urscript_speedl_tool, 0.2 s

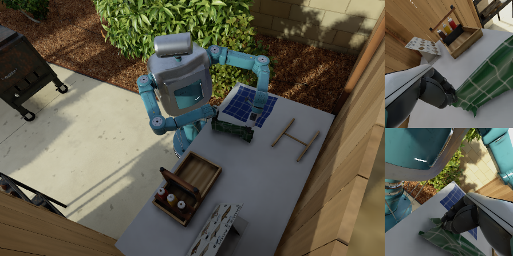R -30 1202 926, 0 100 0, 49 0 87, 0, tips 13 38 125, 22 48 125, 5 49 125. L 179 1203 807, 0 100 0, 49 0 87, 0, tips 16 -34 125, 21 -48 125, 8 -48 125. Base. Camera 1330, -12 81 58, 99 15 0

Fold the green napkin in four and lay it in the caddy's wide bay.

speedl(in_tool([-0.004, -0.143, 0.112, 0.00, 0.00, 0.00]), a=5) # right
rq_move(255) # right
set_thumb([0.000, 0.000, 0.000]) # right
set_index([0.000, 0.000, 0.000]) # right
set_middle([0.000, 0.000, 0.000]) # right
speedl(in_tool([-0.001, -0.140, 0.116, 0.00, 0.00, 0.00]), a=5) # left
rq_move(255) # left
set_thumb([0.000, 0.000, 0.000]) # left
set_index([0.000, 0.000, 0.000]) # left
set_middle([0.000, 0.000, 0.000]) # left
set_base([0.000, 0.000, 0.00])
